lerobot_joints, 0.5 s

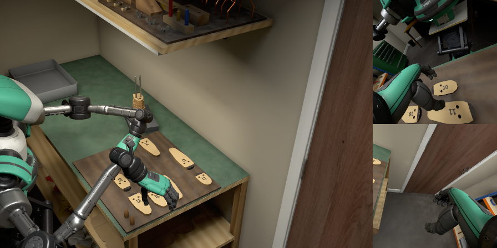R joints 81 69 -40 106 -114 95 -142, 524 -362 278, 1 0 -100, 98 -21 1, 61, tips 15 9 124, 21 85 126, 4 85 125, -12 86 122, -28 88 109. L joints 83 26 -67 76 111 -107 -87, 466 72 104, -5 4 -100, 80 60 -1, 68, tips 15 -5 125, 23 -88 125, 6 -89 126, -10 -40 66, -22 -39 60. Torso joints 227. Base. Camera 316 -1337 1248, 24 80 -56, 96 -26 3
{"right_j1.pos": 80.8, "right_j2.pos": 68.7, "right_j3.pos": -40.2, "right_j4.pos": 105.6, "right_j5.pos": -113.8, "right_j6.pos": 95.5, "right_j7.pos": -142.0, "right_grip.pos": 64, "right_thumb_x.pos": 15.1, "right_thumb_y.pos": 8.5, "right_thumb_z.pos": 124.4, "right_index_x.pos": 20.9, "right_index_y.pos": 84.7, "right_index_z.pos": 125.8, "right_middle_x.pos": 4.1, "right_middle_y.pos": 85.1, "right_middle_z.pos": 125.4, "right_ring_x.pos": -12.4, "right_ring_y.pos": 86.3, "right_ring_z.pos": 121.7, "right_little_x.pos": -27.5, "right_little_y.pos": 87.9, "right_little_z.pos": 109.1, "left_j1.pos": 82.8, "left_j2.pos": 25.9, "left_j3.pos": -67.3, "left_j4.pos": 75.8, "left_j5.pos": 111.0, "left_j6.pos": -106.5, "left_j7.pos": -87.1, "left_grip.pos": 71, "left_thumb_x.pos": 14.6, "left_thumb_y.pos": -5.0, "left_thumb_z.pos": 124.5, "left_index_x.pos": 23.2, "left_index_y.pos": -87.6, "left_index_z.pos": 125.4, "left_middle_x.pos": 6.1, "left_middle_y.pos": -88.6, "left_middle_z.pos": 125.7, "left_ring_x.pos": -9.6, "left_ring_y.pos": -40.4, "left_ring_z.pos": 66.2, "left_little_x.pos": -21.7, "left_little_y.pos": -39.0, "left_little_z.pos": 59.9, "t1.pos": 226.7, "forward.pos": 0.0, "left.pos": 0.0, "turn_left.pos": 0.0}

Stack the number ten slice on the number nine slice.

{"right_j1.pos": 81.0, "right_j2.pos": 68.7, "right_j3.pos": -40.0, "right_j4.pos": 105.6, "right_j5.pos": -113.7, "right_j6.pos": 95.7, "right_j7.pos": -142.0, "right_grip.pos": 65, "right_thumb_x.pos": 14.7, "right_thumb_y.pos": 7.8, "right_thumb_z.pos": 124.2, "right_index_x.pos": 20.9, "right_index_y.pos": 84.9, "right_index_z.pos": 125.8, "right_middle_x.pos": 4.1, "right_middle_y.pos": 85.3, "right_middle_z.pos": 125.4, "right_ring_x.pos": -12.4, "right_ring_y.pos": 86.1, "right_ring_z.pos": 121.7, "right_little_x.pos": -27.6, "right_little_y.pos": 88.2, "right_little_z.pos": 109.4, "left_j1.pos": 85.9, "left_j2.pos": 16.1, "left_j3.pos": -78.5, "left_j4.pos": 67.5, "left_j5.pos": 111.6, "left_j6.pos": -107.2, "left_j7.pos": -102.2, "left_grip.pos": 71, "left_thumb_x.pos": 14.7, "left_thumb_y.pos": -5.1, "left_thumb_z.pos": 124.5, "left_index_x.pos": 23.2, "left_index_y.pos": -87.8, "left_index_z.pos": 125.4, "left_middle_x.pos": 6.0, "left_middle_y.pos": -88.8, "left_middle_z.pos": 125.8, "left_ring_x.pos": -9.6, "left_ring_y.pos": -40.4, "left_ring_z.pos": 66.3, "left_little_x.pos": -21.5, "left_little_y.pos": -39.0, "left_little_z.pos": 60.0, "t1.pos": 225.2, "forward.pos": 0.0, "left.pos": 0.0, "turn_left.pos": 0.0}
